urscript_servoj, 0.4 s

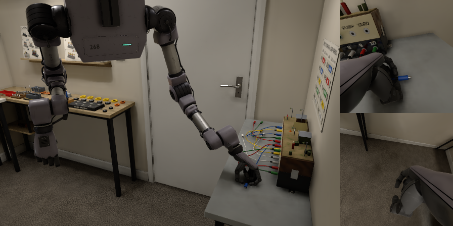R joints -52 1 136 -1 -76 -1, 89 -278 137, -48 -4 -87, 87 1 -48, 10, tips 15 29 108, 22 64 110, 5 43 74, -11 40 66, -27 38 59. L joints -10 17 72 -6 -28 77, 401 436 -3, 28 -30 -91, -56 -82 10, 10, tips 16 -29 108, 22 -63 109, 5 -44 74, -11 -40 66, -27 -37 59. Torso joints 792. Base. Camera 1051 -176 646, -86 36 -35, 40 92 -3
servoj([-0.9070, 0.0148, 2.3750, -0.0152, -1.3283, -0.0147]) # right
rq_move(228) # right
set_thumb([0.015, 0.029, 0.108]) # right
set_index([0.022, 0.064, 0.110]) # right
set_middle([0.005, 0.043, 0.074]) # right
set_ring([-0.011, 0.040, 0.066]) # right
set_little([-0.027, 0.038, 0.059]) # right
servoj([-0.1750, 0.2907, 1.2523, -0.1033, -0.4972, 1.3437]) # left
rq_move(229) # left
set_thumb([0.016, -0.029, 0.108]) # left
set_index([0.022, -0.063, 0.109]) # left
set_middle([0.005, -0.044, 0.074]) # left
set_ring([-0.011, -0.040, 0.066]) # left
set_little([-0.027, -0.037, 0.059]) # left
set_torso([0.792])
set_base([0.000, 0.000, 0.0000])

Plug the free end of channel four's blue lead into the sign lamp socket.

servoj([-0.9091, 0.0181, 2.3766, -0.0141, -1.3283, -0.0122]) # right
rq_move(227) # right
set_index([0.022, 0.065, 0.110]) # right
servoj([-0.1715, 0.2853, 1.2378, -0.1080, -0.4900, 1.3466]) # left
rq_move(250) # left
set_thumb([0.016, -0.034, 0.108]) # left
set_index([0.022, -0.057, 0.109]) # left
set_base([0.000, 0.000, 0.0001])
